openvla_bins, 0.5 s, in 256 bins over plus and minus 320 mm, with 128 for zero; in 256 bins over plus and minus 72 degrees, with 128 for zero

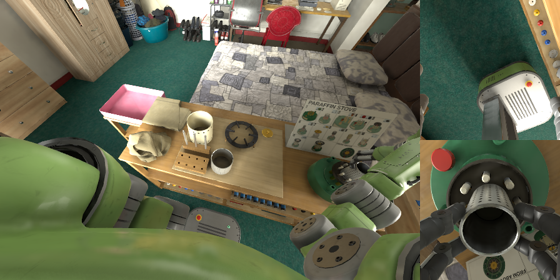R 653 122 598, 0 53 85, -70 -60 38, 46, tips 19 -31 146, 18 31 146, -18 30 146, -18 -30 146. L -496 290 683, 0 53 85, 70 -60 38, 126, tips 18 74 147, 18 -74 147, -18 -74 147, -18 74 147. Base. Camera 782, 0 -53 -85

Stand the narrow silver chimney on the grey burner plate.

128 128 128 128 128 128 124 128 124 128 128 131 128 128 132 128 128 124 128 128 128 128 128 128 128 255 128 128 128 128 128 128 128 128 128 128 128 128 128 128 128
